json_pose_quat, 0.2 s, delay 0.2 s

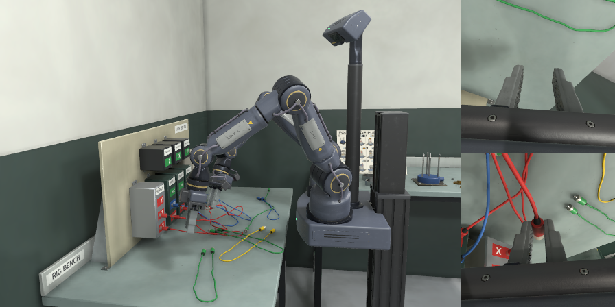R 503 94 132, 19 47 -86, -85 52 10, 13. L 488 427 163, 20 9 -98, -42 91 0, 34. Base. Camera 137 1500 574, 20 -97 -16, -98 -20 -2
{"right": {"position": [0.503, 0.094, 0.132], "rotation": [0.202, -0.461, 0.847, 0.170], "gripper": 0.013}, "left": {"position": [0.488, 0.427, 0.163], "rotation": [0.106, -0.213, 0.971, 0.022], "gripper": 0.034}, "base": [0.000, 0.000, 0.000]}

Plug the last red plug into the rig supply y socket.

{"right": {"position": [0.547, 0.172, 0.171], "rotation": [0.236, -0.176, 0.947, 0.129], "gripper": 0.000}}
